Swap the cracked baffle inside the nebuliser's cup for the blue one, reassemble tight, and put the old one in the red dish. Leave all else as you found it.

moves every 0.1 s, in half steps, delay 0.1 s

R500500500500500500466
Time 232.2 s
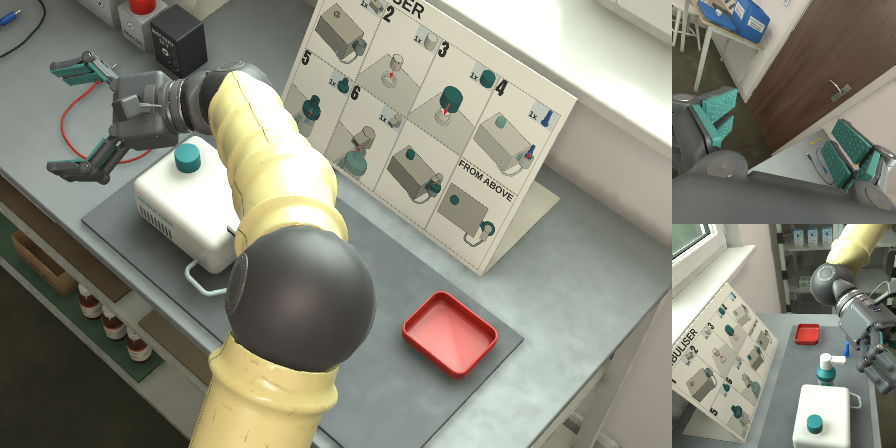C555 R422761469404528506496465594112e498686363

R506500501495506495500
R517502505488516488500
R528504510483532480500
R537506515476546475500
R545506515474556476500e414436442
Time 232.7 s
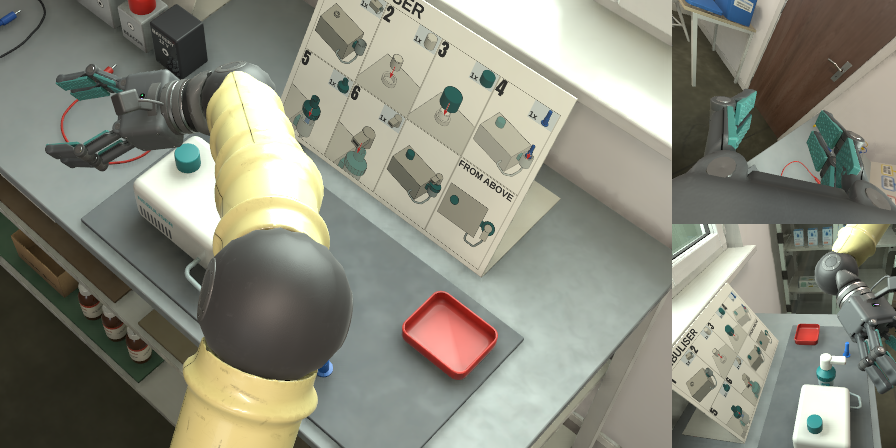C555 R426762470410539519509475596078e493680359

R547508515477562479500e408440443
R549508517481566485500e429450444
R551508518486568490500e469464446
R549508517493568497500e485474454
R549506517498570502500e488478459
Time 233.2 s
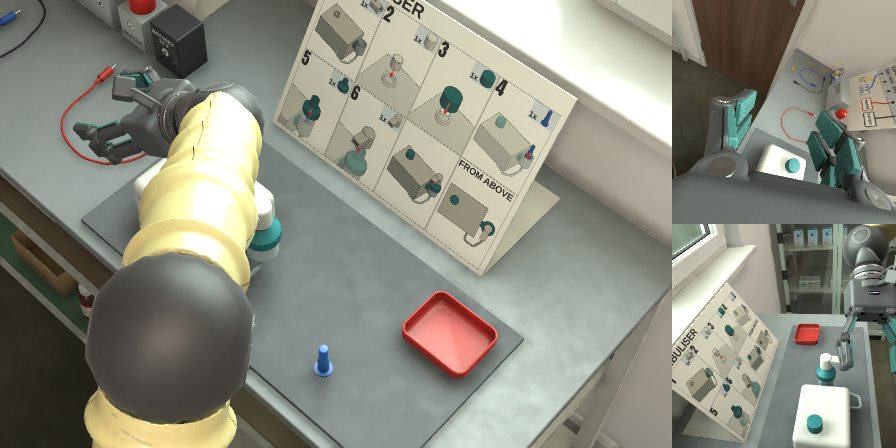C555 R439764475438556555560488579078e477667344

R543504514503560506500e510486470
R532504509505544507500e540498482
R527508506503534508500e517498491
R523506505503530508500e445490496
R523504505503534510500e397486502
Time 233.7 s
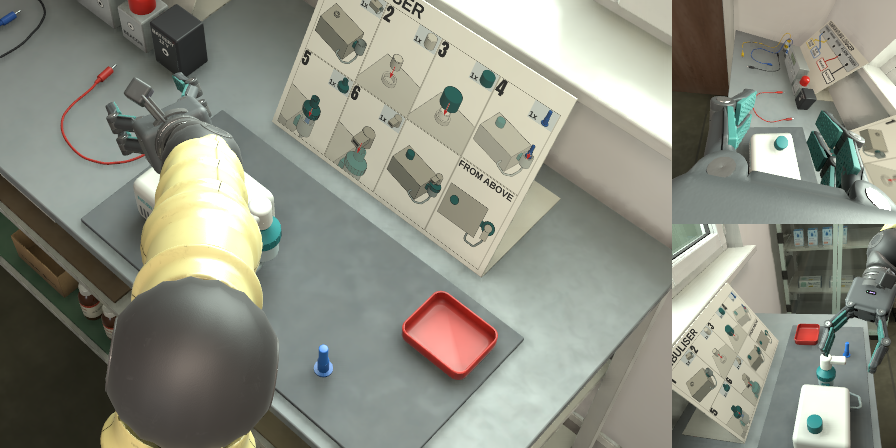C555 R449766478465551578589492545078e480664338

R531506507502540516500e397490504
R545512503495544521500e428494503
R546516497483540523500e488498498
R539518492471536523500e562502493
R539522488459530523500e635516493
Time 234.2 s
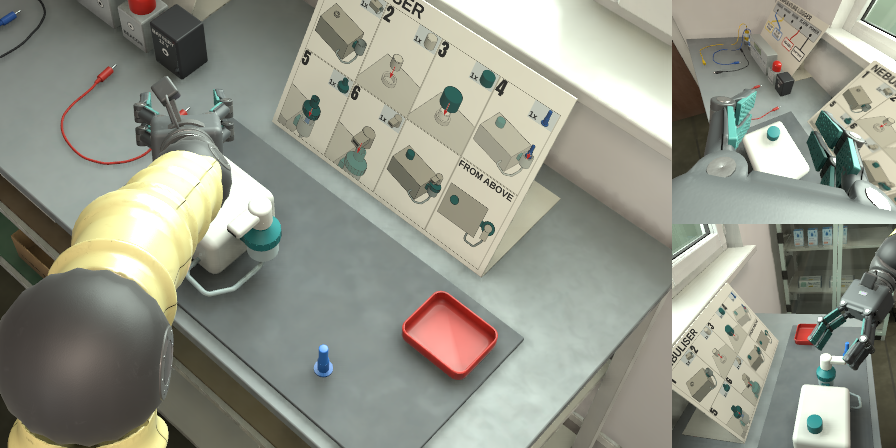C555 R459769479486554583599509510078e464662338

R540524484451528522500e670534498
R539526480446528518500e657548510
R539524480442530517500e634560526
R537526478442532515500e593558538
R539528478441534511500e564558551
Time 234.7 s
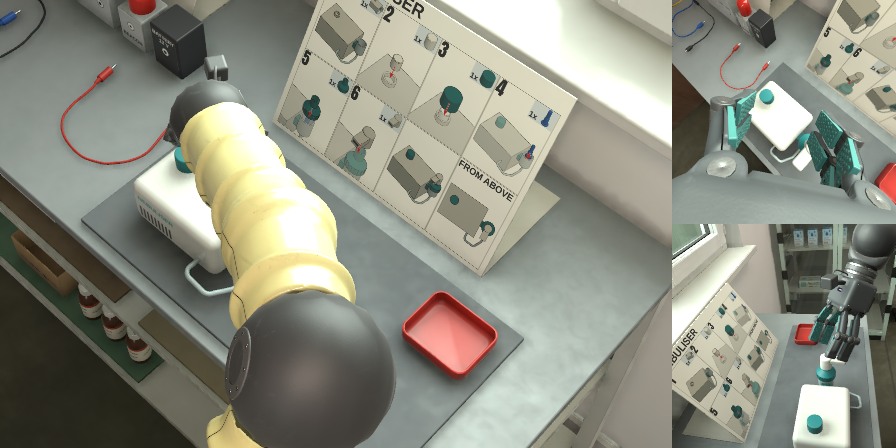C555 R469775474493585552594523474078e500671340

R535526478442536507500e544558560
R535528480444538503500e522552563
R534538483451536499500e513550561
R526544486463530498500e506540552
R519544489479522497500
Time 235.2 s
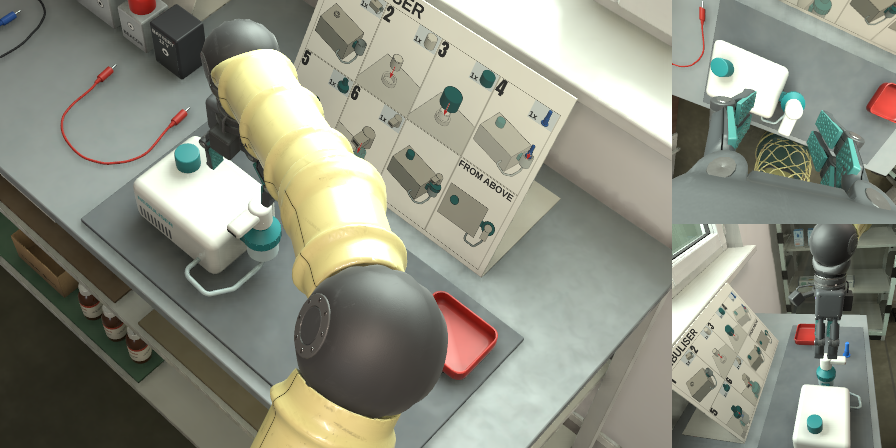C555 R479784468499600507577505437078e512686354

R509536493490512498500
R504518497496506499500
R502506502
hold
hold
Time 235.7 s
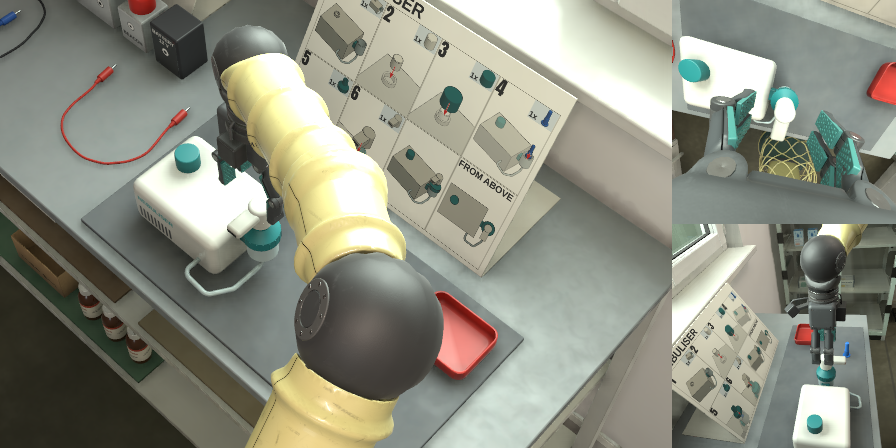C555 R481790467500600500572500430078e511689359

R500516498
R500534498
R500556498
R499572496
R499572494
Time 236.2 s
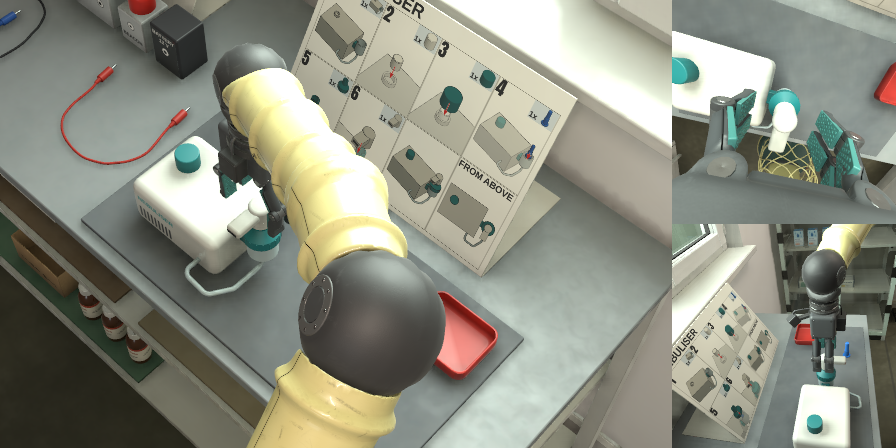C555 R481799466500600500572500430078e512692361

R499560496
R500538498
R500520500502500500460
R500508500502500500460
R500502498500500500460
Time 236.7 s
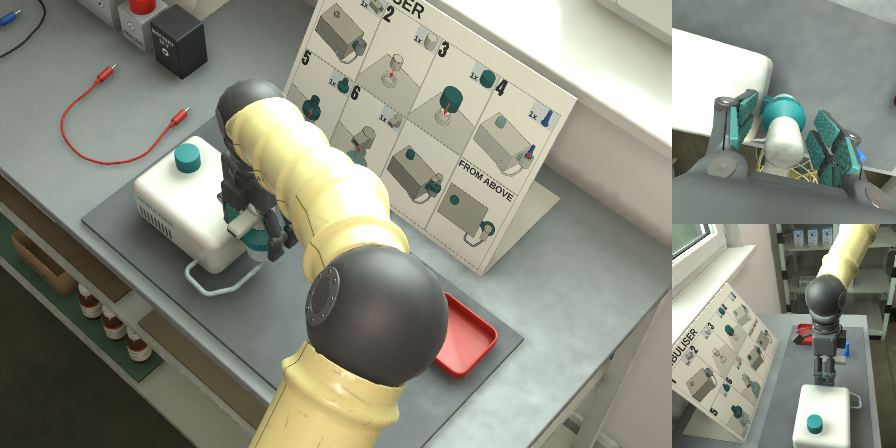C555 R481811466500600500572500430064e513696365

R500500500500500500460
R500500500500498500490e496498501
R500500500500486500490e502502500
R500500500500470500490
R500500500500450500500
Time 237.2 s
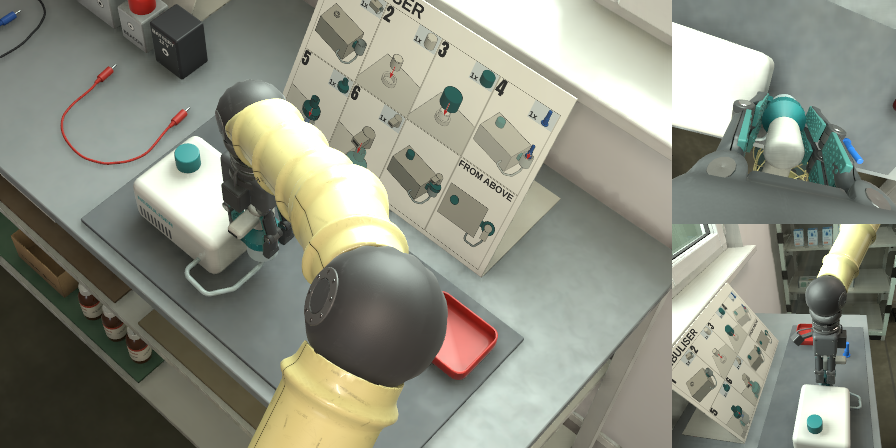C555 R481811466500600500574500433051e513696365

R500500500500428500500
R500500498498408500500
R500500498498392500500e553544500
R500500498500388500500
R500500498500390500500
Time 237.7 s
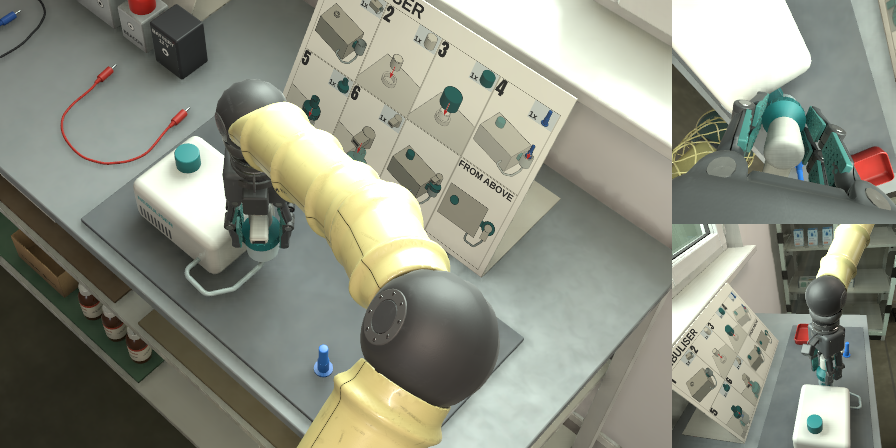C555 R481811466500600500600500509051e525705365

R500500500498390500500
R500502500498390500500e537546502
R500502500500390500500
R500502500500390502500
R500502500498392502500
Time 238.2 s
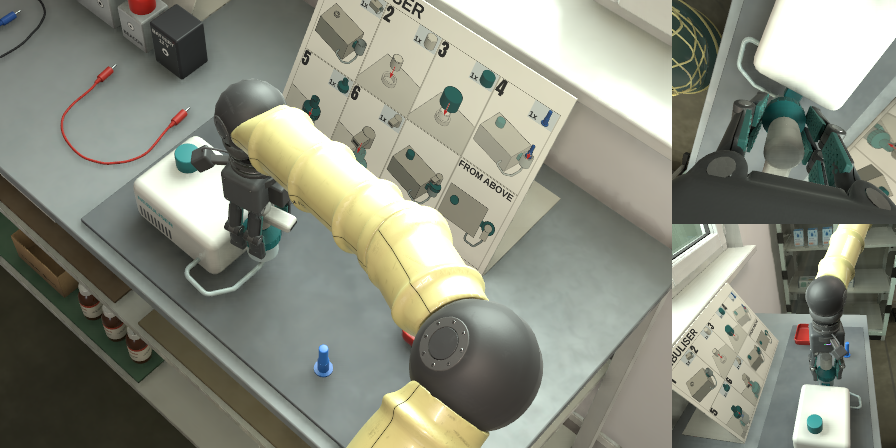C555 R481811466501600500543499590051e536717365

R500502500498394500500
R500502500498406500500
R500502500498426500500e514526502
R500502500498450500540
R500502500498478500540
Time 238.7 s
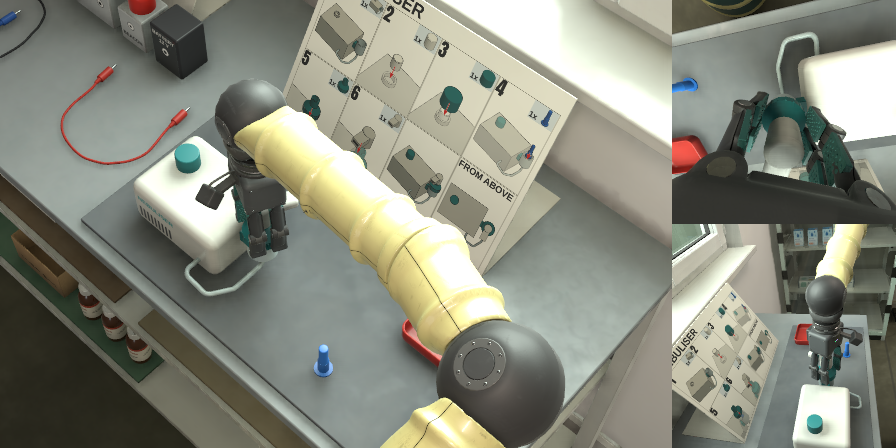C555 R481810466500600500461500592051e543728366

R500502500498496500540
R500500500500500500538
hold
hold
R500500500500514500500
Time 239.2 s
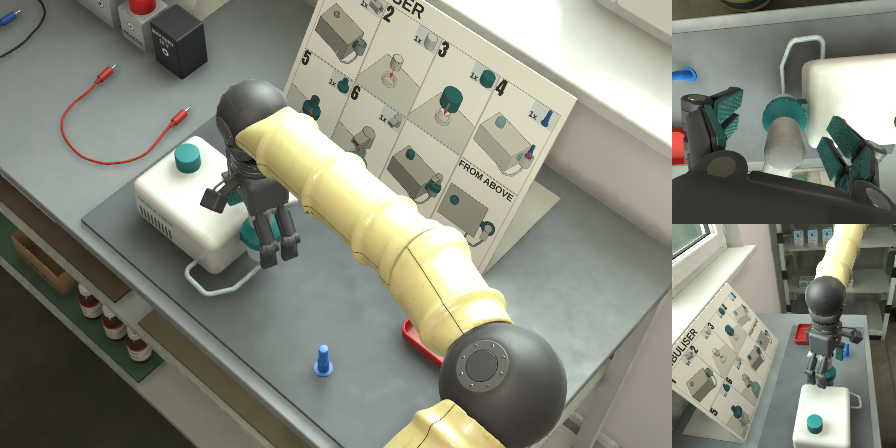C555 R481811466500600500456500590102e543729366

R502500502500536500500
R507498505500562500500
R513498506500588500500
R513500506500604500500e477462497
R507498503500608500500e471456498
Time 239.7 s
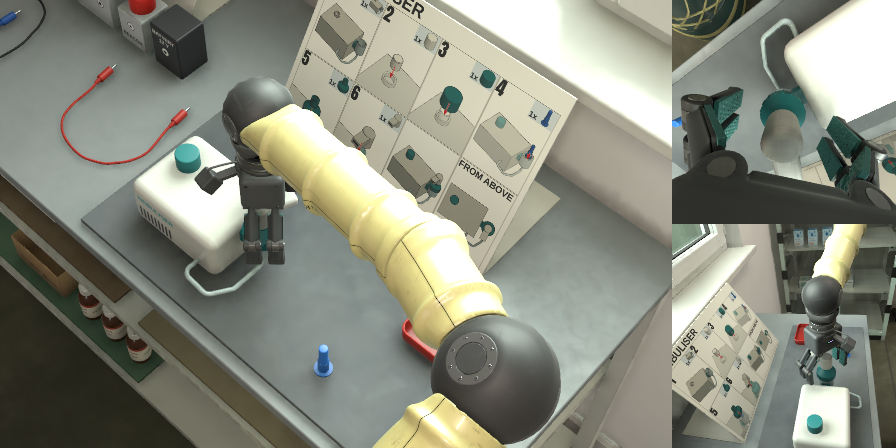C555 R483811467500600500509500600102e541725366

R500498500500608500500
R500498500500608500500
R500498500500608498500
R500498500500610498500e456450501
R498500500500612500500
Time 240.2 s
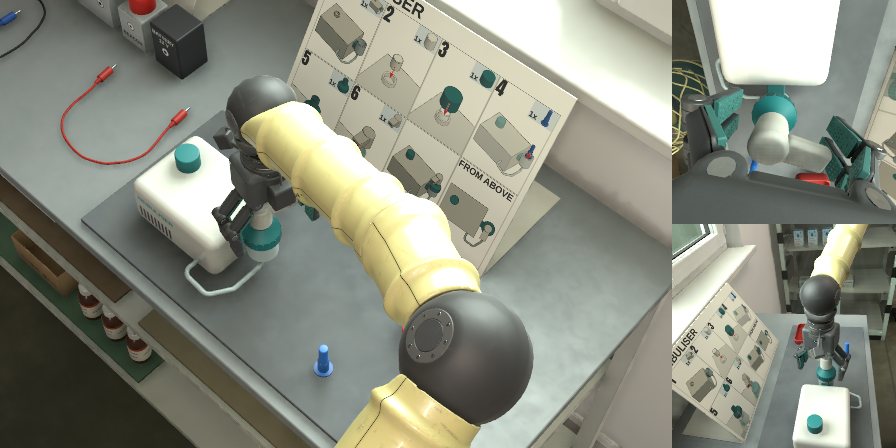C555 R484811467500600500590500543102e533714365

R500498500502614500500
R500498500502612500500e443450501
R498498500500612500500
R496498499500614498500
R491498495500614498500e426452503
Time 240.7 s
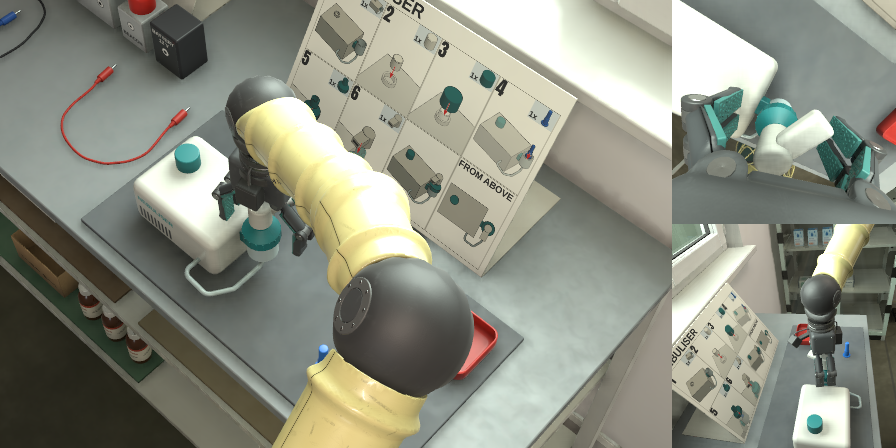C555 R484811467500600500581500441102e519700365

R487498494500606500500e436460502
R487498494500586500500e480486499
R493500495500558500500e518508497
R500502498500528500500
hold
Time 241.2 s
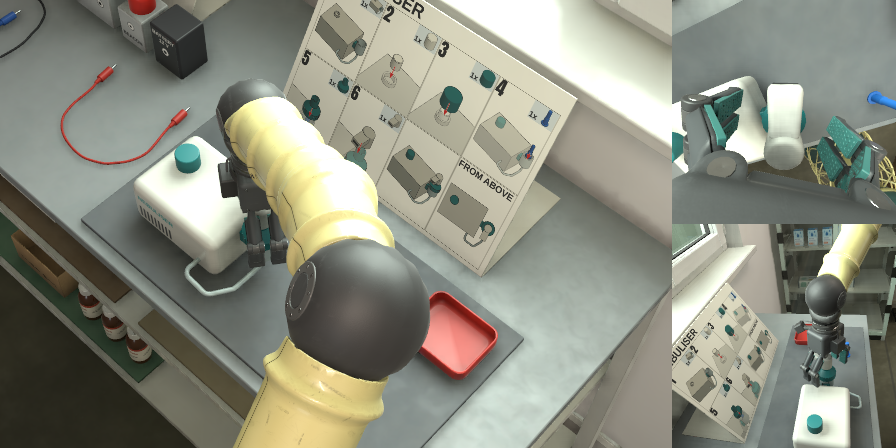C555 R481811466500600500516500401102e509694365

hold
hold
R502500500500498500464
hold
R498498498500500500500
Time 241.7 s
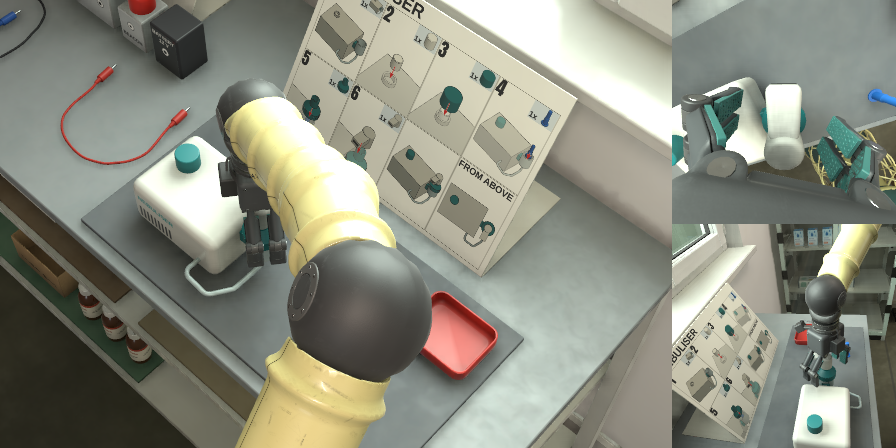C555 R481811466500600500516500401099e510694365

hold
hold
hold
R500500500500500500460
R500500500500500500460
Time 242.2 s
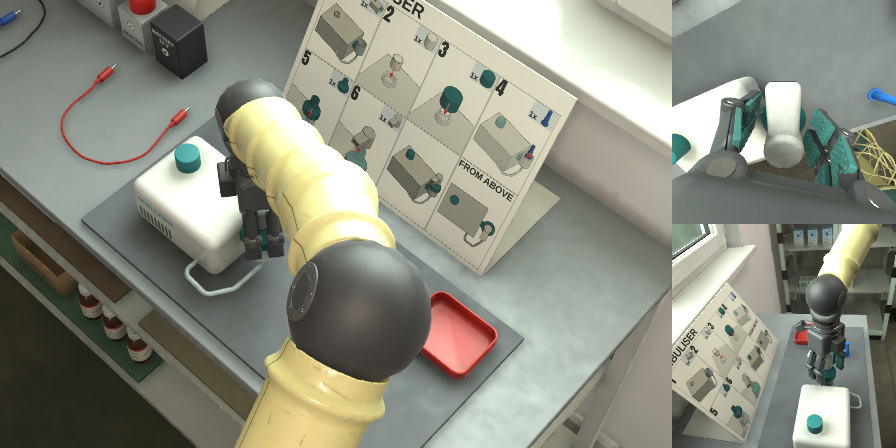C555 R481810465500600500516500401066e510694365

R500500500500500500460
R500500500500500500490
R500500500500494500490
R500500500500474500490
R500500500500448500500
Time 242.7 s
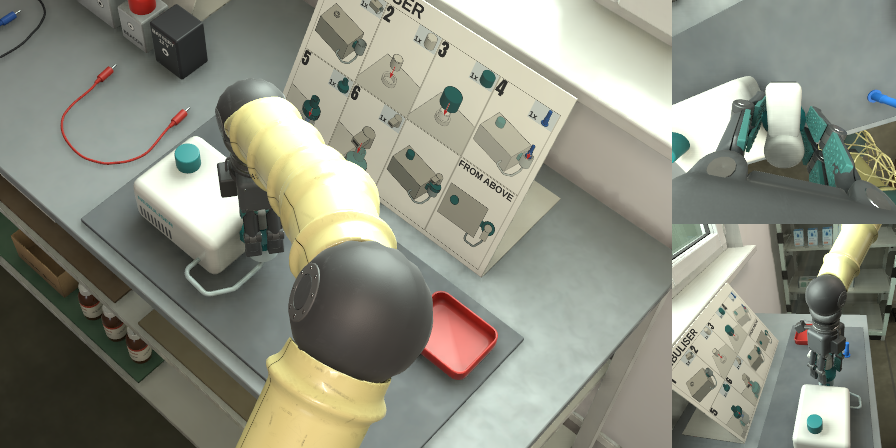C555 R481810466500600500520500402052e510694365

R500500500500420500500
R500500500500398502500
R500500500498390502500
R500500498498388502500
R498502498500390502500e551548500
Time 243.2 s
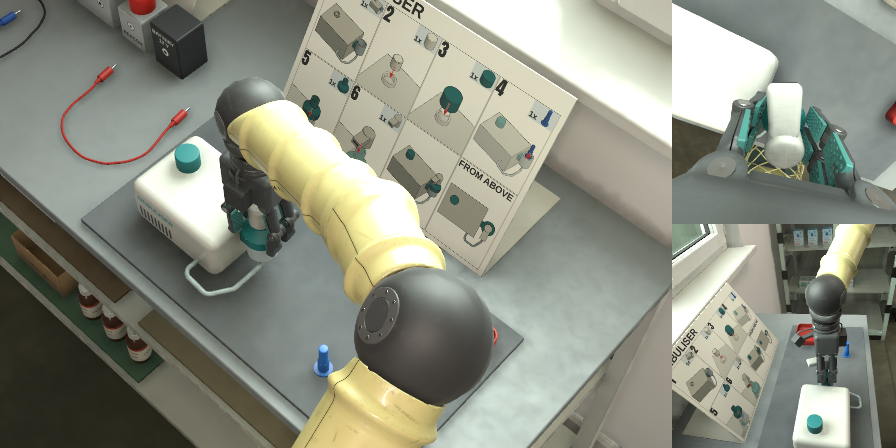C555 R481810466501600500581499442052e523704365

R500502498500388502500
R500502498498388502500
R500502498498390502500
R500502498498390502500
R500502498498388502500e531544503
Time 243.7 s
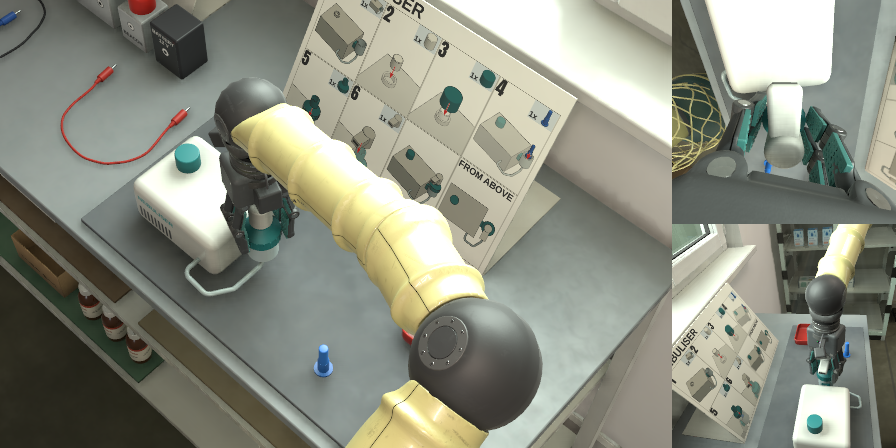C555 R481810466501600500587499550052e536717365

R500502498498392502500
R500502498498394502500
R500502498498394502500
R500502498498396500500
R500502498498394500500
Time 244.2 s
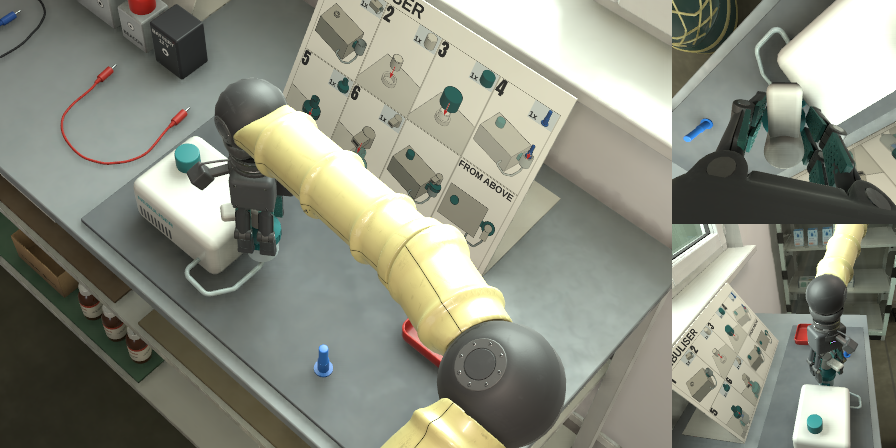C555 R481810466500600501503499600052e543728366

R500502498498394502500
R500502498498394500500
R500502498498394500500
R500502498498394500500
R500502498498394500500
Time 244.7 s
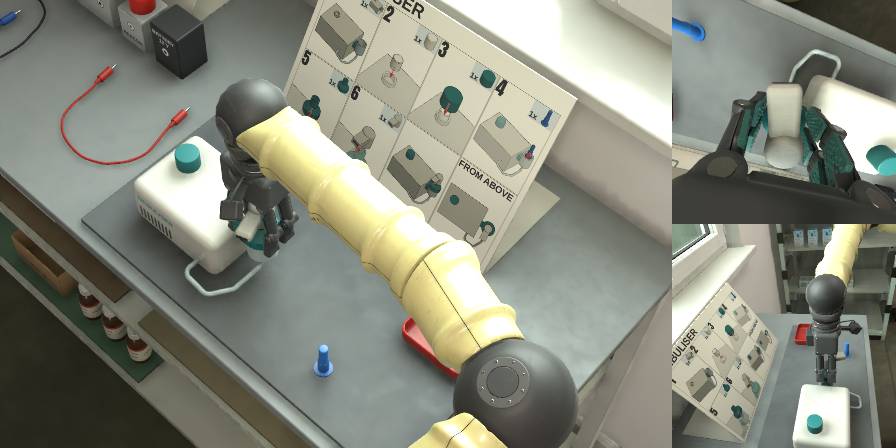C555 R481810466500600501418499557052e548738367

R500504498498410500500
R500504498498432500540
R498504498498460500540
R498504498498484498540
R498500500500496498536
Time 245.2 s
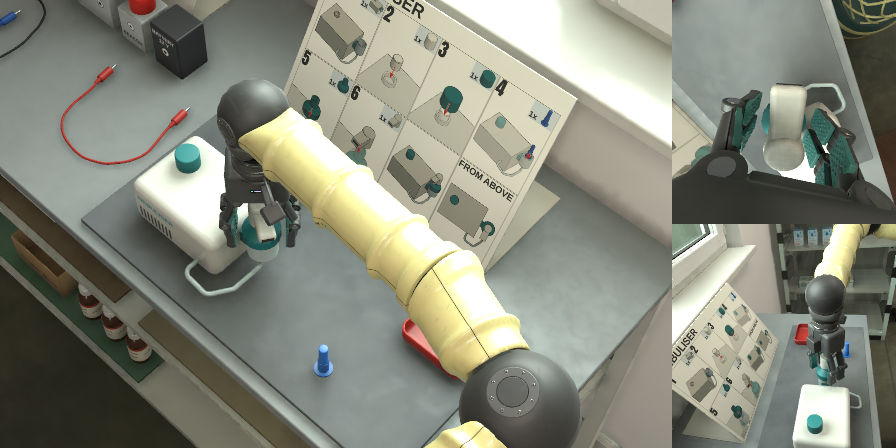C555 R481810465500600500400500497077e550744367

R498498500500500500500
hold
R500500500500502500500
R500500498500518500500
R501498494500542500500
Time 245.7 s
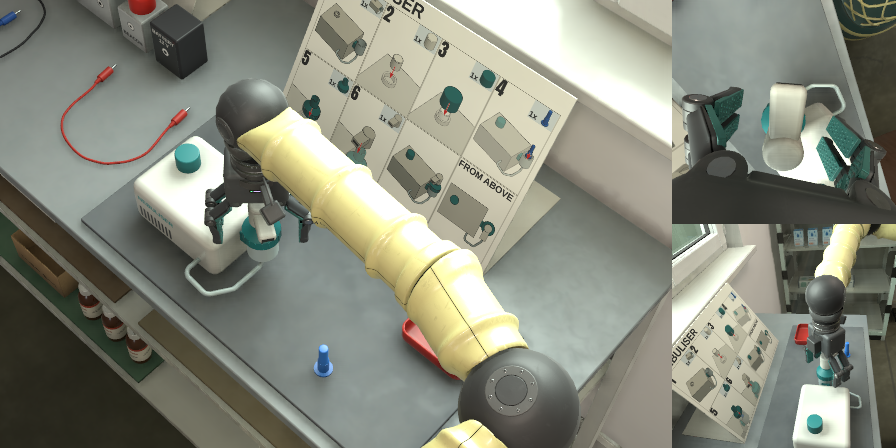C555 R481810465500600500400500498102e549744368

R504498489500568500500
R504500487500588500500
R502500490500600500500
R501498494500604498500
R500498498500604500500
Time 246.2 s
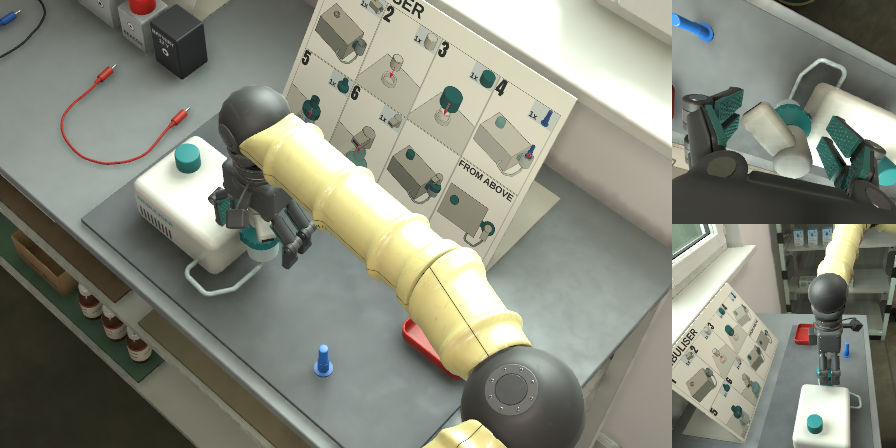C555 R482810463500600500426500568102e549738365

R500500500500606500500
R500500500500606500500
R500498500500606500500
R500498500500606500500
R500498500500606500500
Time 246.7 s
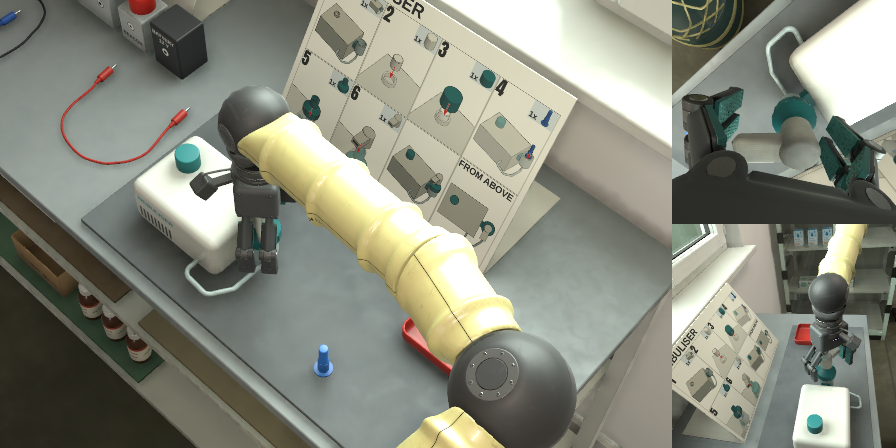C555 R482810463500600500517500599102e545729364

R500498500500604500500
R500498500500604500500e471454496
R500500500500606500500
R498498500500608498500
R498498500500608498500
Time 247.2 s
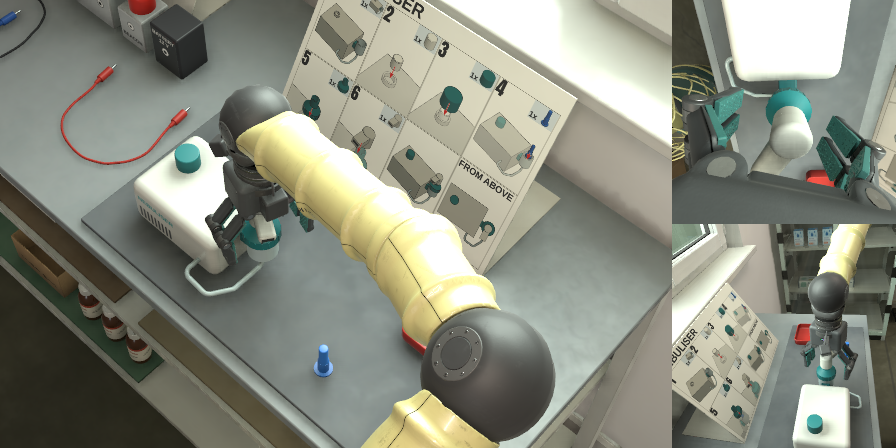C555 R482810463500600500588500548102e538717363

R500498500500610500500
R500498500502610500500
R500500500500612500500e449448498
R500498500500614500500
R500498500500614498500
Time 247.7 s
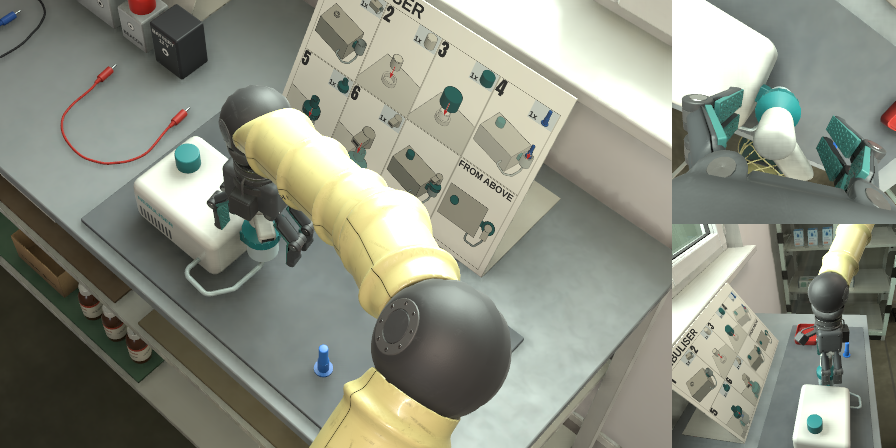C555 R482810463500600500579500439102e527704363

R500498500500616498500
R498498500500616500500
R498498500502616500500e424452504
R498498502500616498500
R495498509500616500500
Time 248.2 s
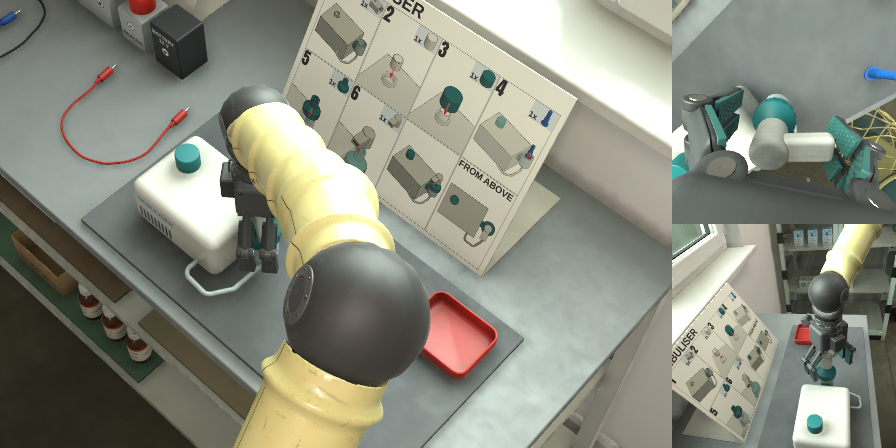C555 R482810463500600500482500402102e509691363

R496500515500608500500
R498500512500586500500e467496511
R497498509500560498500e509508505
R501500504500530500500e518508501
hold
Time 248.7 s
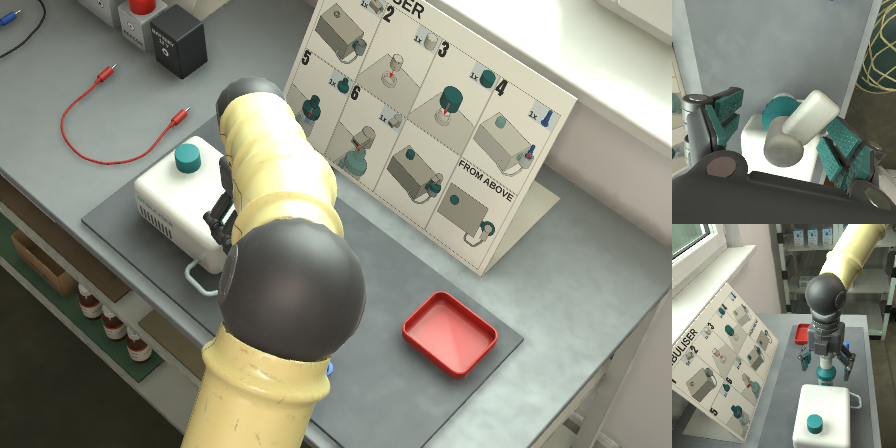C555 R481810466500600500417500445102e496687366

hold
hold
R500500498500500500464
R498500498500502500460
R498500498500502500460
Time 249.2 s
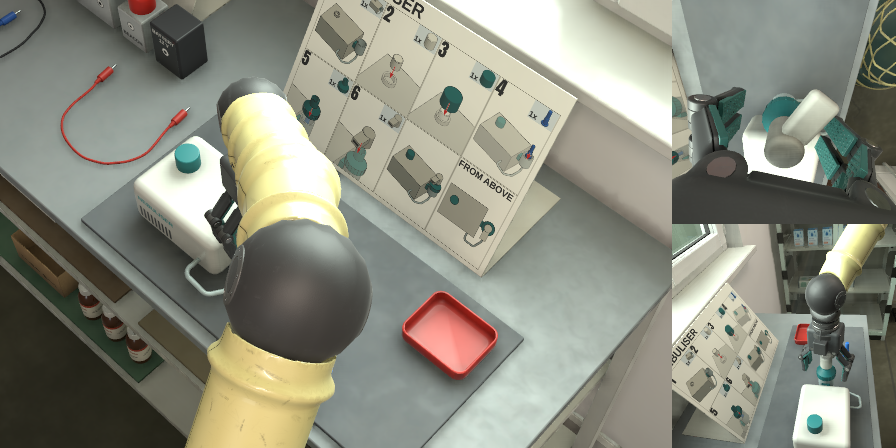C555 R481810465500600500416500446089e497688366

R500500500500500500460
R500500500500500500460
R498500500500500500490
R498500500500500500490
R498500500500496500490
R498500500500476500500
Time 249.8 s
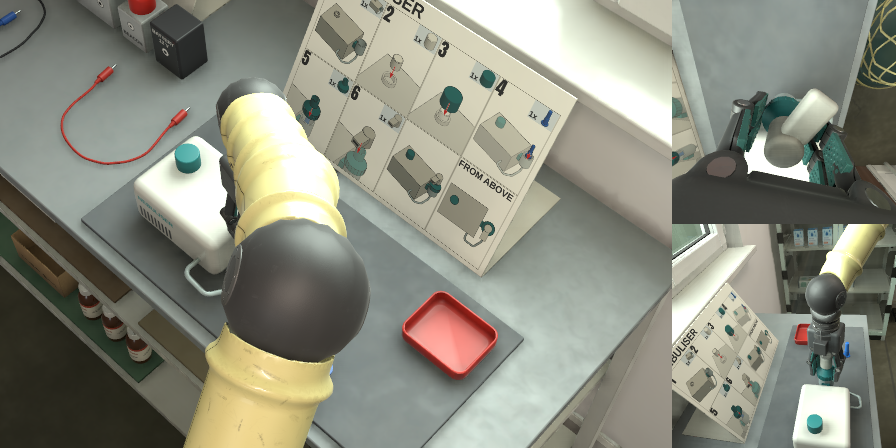C555 R481810465500600500416500446052e497687366

R500500500500450500500
R500500500500420500500
R500500498500396502500
R500500498500384502500
R500502498500382502500
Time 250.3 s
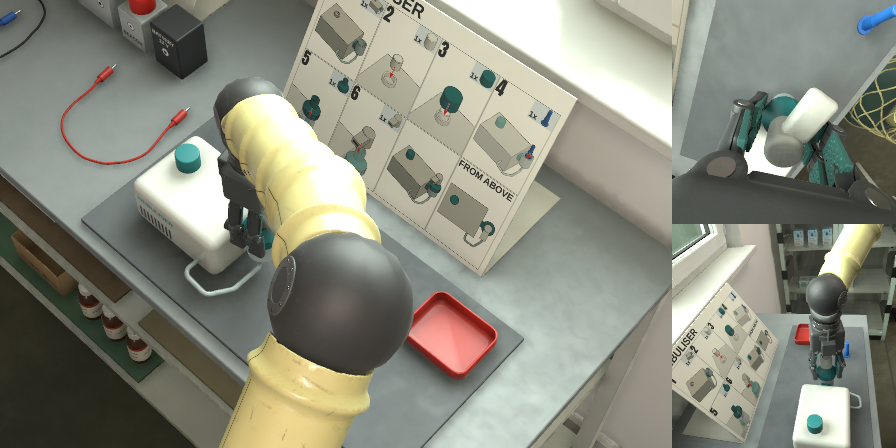C555 R481810465501600500458500409052e508693365

R498502498498384502500
R498502498498384502500e562552498
R500502498498384502500
R500502498500382502500
R500502498500386502500
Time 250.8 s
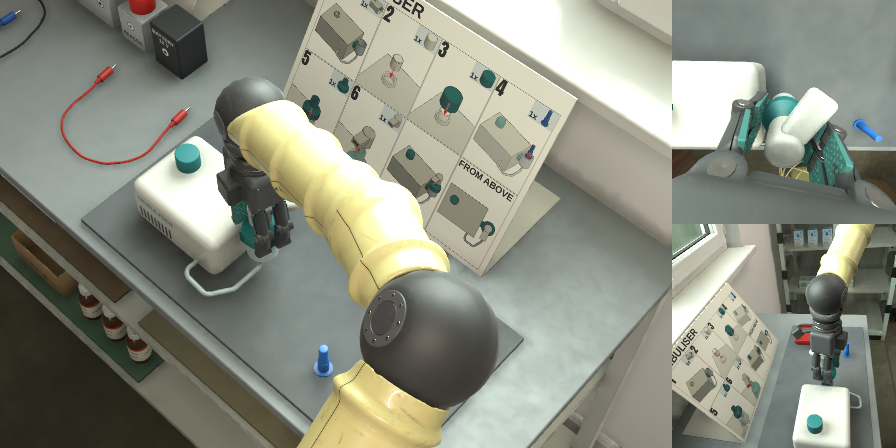C555 R481810465500600500561500421052e526706365

R500502498498388500500
R498502498498388500500
R498502498498388502500
R498502498498390502500e529542504
R500504498500392502500
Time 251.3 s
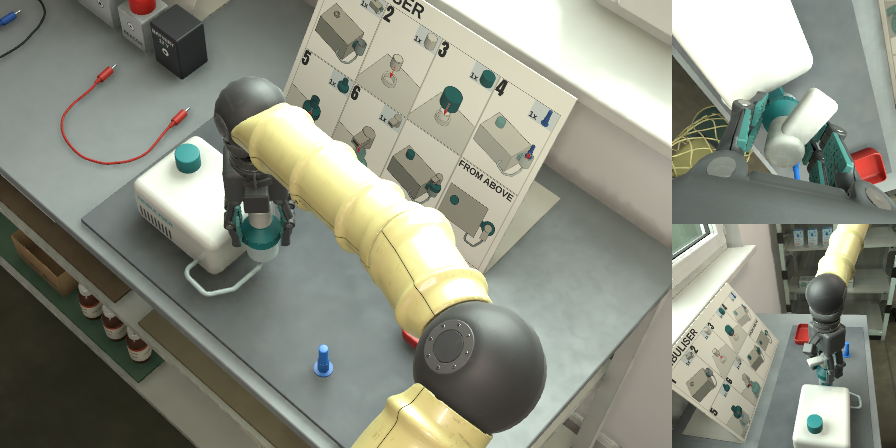C555 R481809465501600500599499514052e538719365

R498504498500392502500
R498504498498392502500
R498504498498394500500
R498504498498394500500
R498504498498394502500
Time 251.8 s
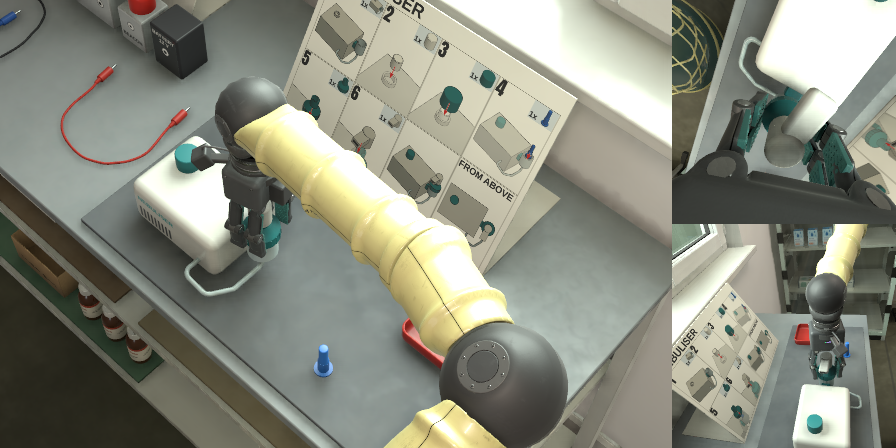C555 R481809466501600501542499591052e544729366

R498504498498394502500
R498504498498392500500
R498504498498394500500
R498504498498394500500
R497504496498396500500
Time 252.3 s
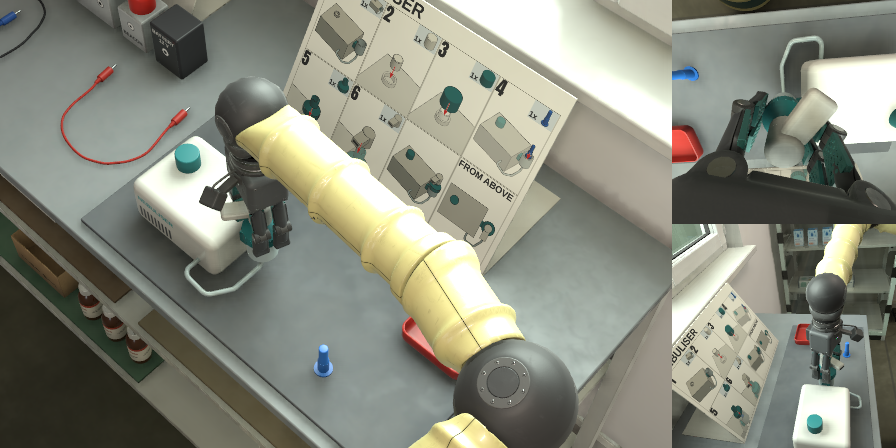C555 R481809466501600501456499590052e548739367

R497502496498402500500
R497500496498426500500
R497500496498456500500
R498498498498480500500
R498498498498492500500
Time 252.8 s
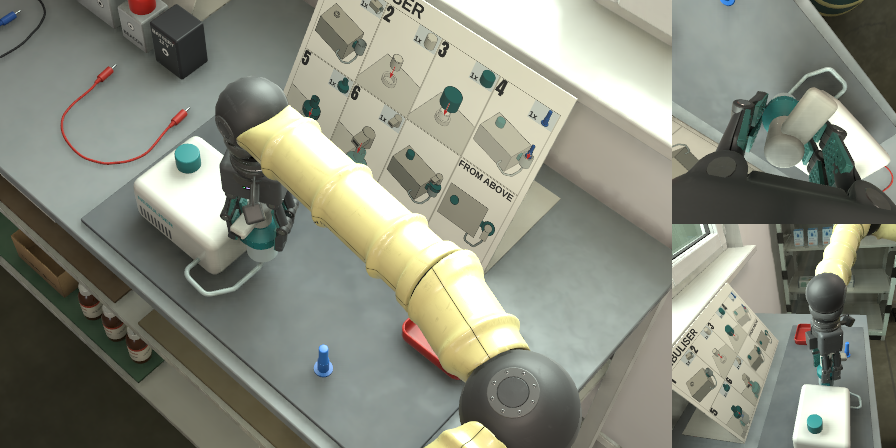C555 R481809466500600501404500527052e550744367

hold
hold
R498482498
R499462496
R505442495500508500500
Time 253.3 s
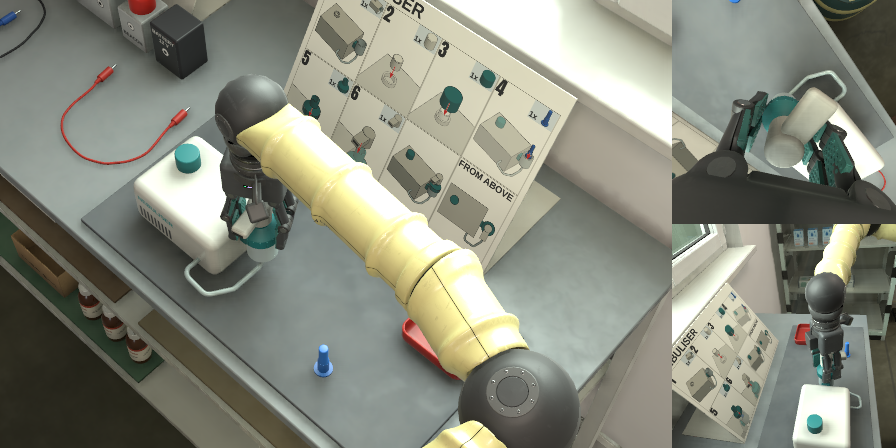C555 R481808466500600500403500523052e549744368

R516438496500520500500
R535454493500544500500
R557474487500566500500
R572492481498582500500
R580502480498592500500
